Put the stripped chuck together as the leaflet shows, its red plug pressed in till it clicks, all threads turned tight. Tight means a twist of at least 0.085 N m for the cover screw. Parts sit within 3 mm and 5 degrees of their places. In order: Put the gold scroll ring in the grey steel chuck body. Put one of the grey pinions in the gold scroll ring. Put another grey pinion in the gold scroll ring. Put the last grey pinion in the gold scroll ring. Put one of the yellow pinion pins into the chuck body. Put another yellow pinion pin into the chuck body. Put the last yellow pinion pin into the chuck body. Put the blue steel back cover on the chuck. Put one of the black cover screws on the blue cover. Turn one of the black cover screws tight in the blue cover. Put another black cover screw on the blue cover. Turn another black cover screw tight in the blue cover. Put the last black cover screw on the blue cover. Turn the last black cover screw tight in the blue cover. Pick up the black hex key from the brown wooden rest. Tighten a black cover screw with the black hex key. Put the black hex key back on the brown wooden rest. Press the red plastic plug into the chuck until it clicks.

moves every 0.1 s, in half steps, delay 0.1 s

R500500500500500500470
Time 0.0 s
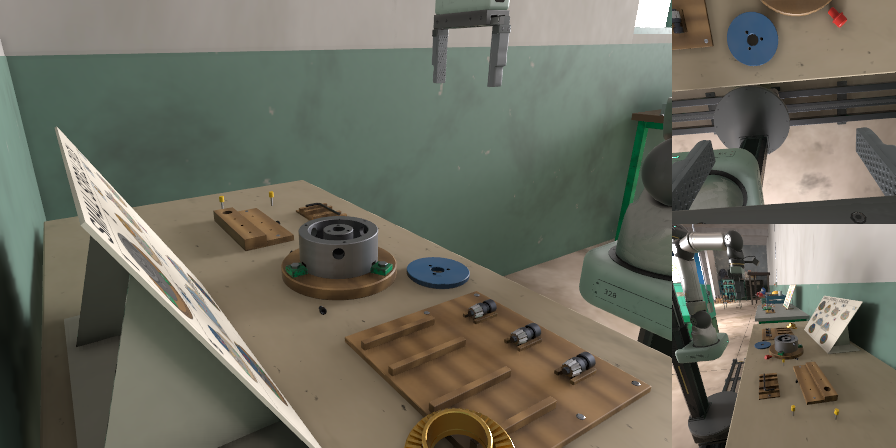C520 R552513446500600500450500586110e642453440

R497506488
R493514467
R488522442
R484530426502500498500
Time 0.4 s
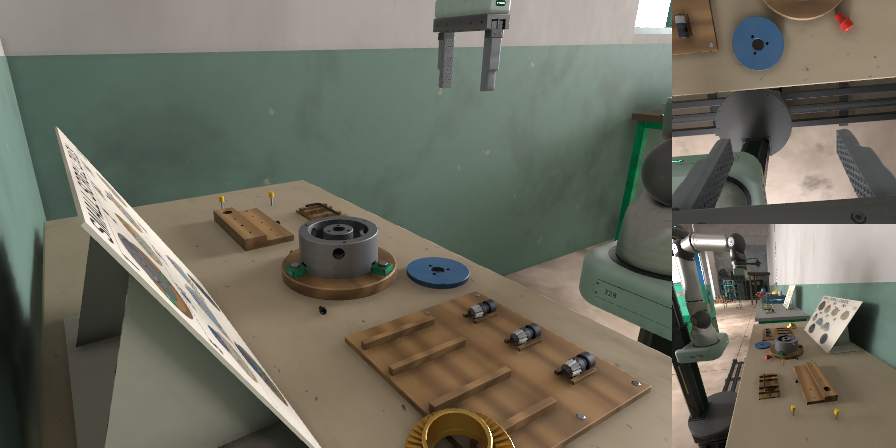C520 R551515441500600500450500586080e642453440

R479536409502500496500
R476540397502500496500
R475540391504500496500
R475540389505500494500
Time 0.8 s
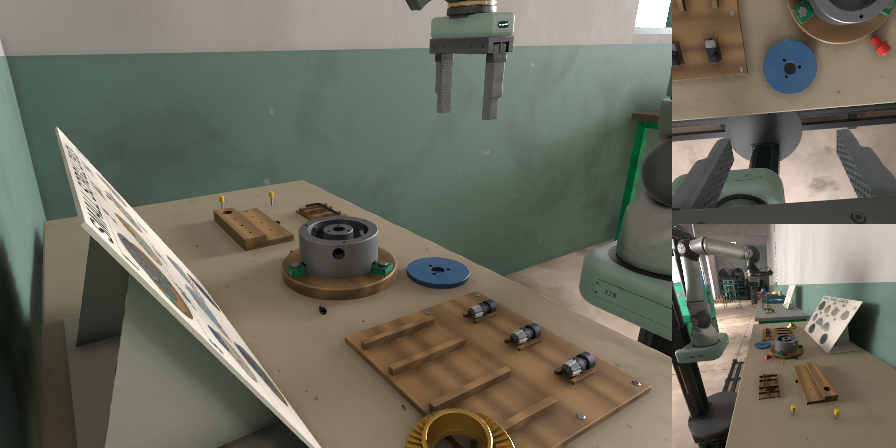C520 R546523420503600502450499586080e634453438

R475542389505500494500
R477540389502500496500
R477538389502500496500
R475540389504500496500
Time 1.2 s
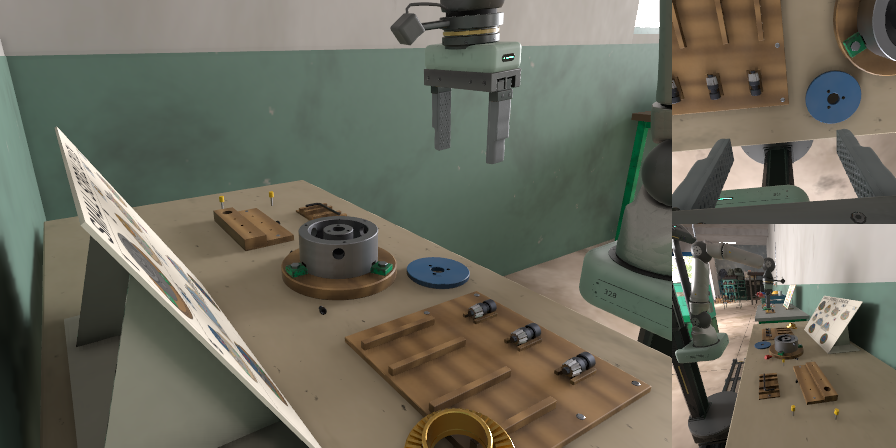C520 R541532395507600506450498586080e620455431

R475540389504500496500
R477540389502500496500
R475540391503500494500
R475542389505500494500
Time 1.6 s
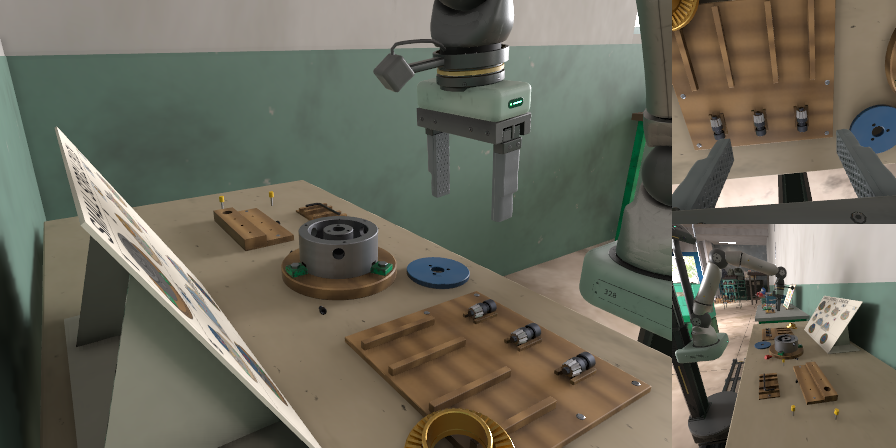C520 R536541371510599510450497586080e604463419

R477542389505500494500
R477542391502500496500
R477546395504500496500
R478548399505500494500
